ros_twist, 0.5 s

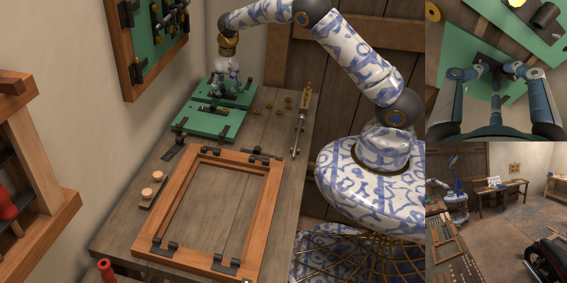R 589 -215 860, 5 0 -100, 100 0 5, 31, tips 0 -23 146, 20 11 146, -20 12 146. Base. Camera 275 882 1557, 24 -73 -64, -95 -30 -1

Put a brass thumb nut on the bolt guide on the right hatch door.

twist: {linear: {x: -0.147, y: -0.024, z: 0.071}, angular: {x: -0.03, y: 0.06, z: 0.62}}
gripper: {position: 0.031}
thumb: {thumb_x: 0.000, thumb_y: 0.000, thumb_z: 0.000}
index: {index_x: 0.000, index_y: 0.000, index_z: 0.000}
middle: {middle_x: 0.000, middle_y: 0.000, middle_z: 0.000}
cmd_vel: {linear: {x: 0.000, y: 0.000}, angular: {z: 0.000}}
